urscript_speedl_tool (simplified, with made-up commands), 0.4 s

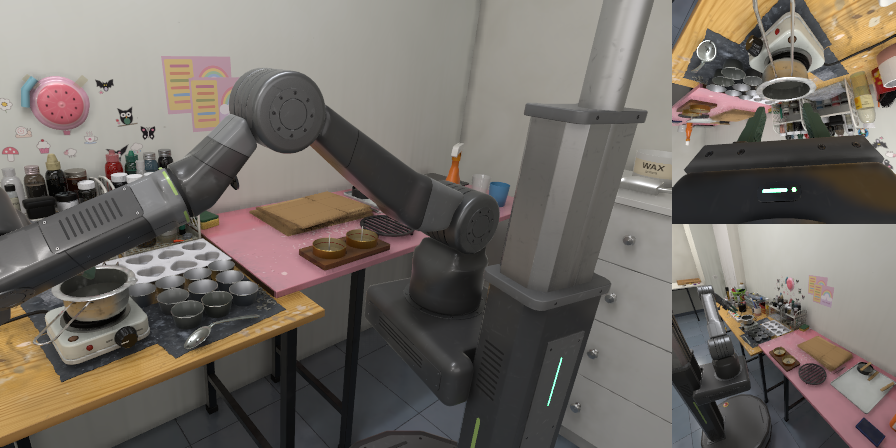R -408 336 609, -10 65 75, -99 -1 -12, 53. Base. Camera 1292, 2 36 93, 100 -5 0

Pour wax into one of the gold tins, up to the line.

speedl(in_tool([-0.002, 0.008, -0.005, -0.02, -0.01, -0.01]), a=5)
rq_move(126)
set_base([0.000, 0.000, 0.000])
